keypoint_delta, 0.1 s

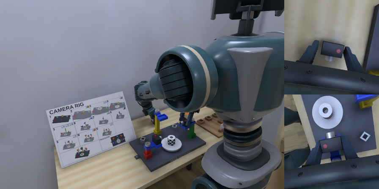R 199 519 794, -27 95 -14, -46 0 89, 43. L 49 632 1003, 34 93 16, 42 1 -91, 60. Base. Camera 662, -2 40 92, 100 6 0

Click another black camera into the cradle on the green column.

R505495504490498504498498487 L500499501 B500500500
